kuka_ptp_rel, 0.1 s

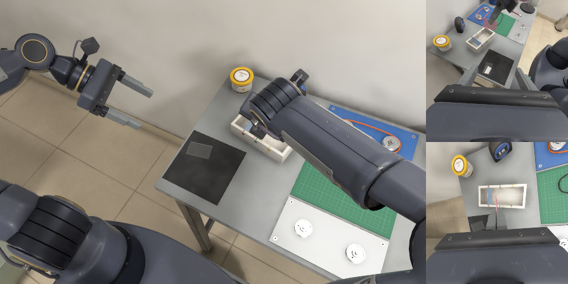R joints 14 35 51 107 118 -49 75, 488 -36 142, 38 22 -90, -8 -96 -27, 1. L joints 98 44 107 116 -16 59 125, 365 208 212, 22 -76 -62, -93 -35 9, 85. Torso joints 450. Camera 101 -177 751, 41 31 -86, 49 -87 -9

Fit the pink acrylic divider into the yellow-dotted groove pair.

R: PTP_REL {A1 -2.62, A2 0.77, A3 -2.31, A4 -1.01, A5 -2.58, A6 -2.42, A7 1.98}
R: GRIP(0.0)
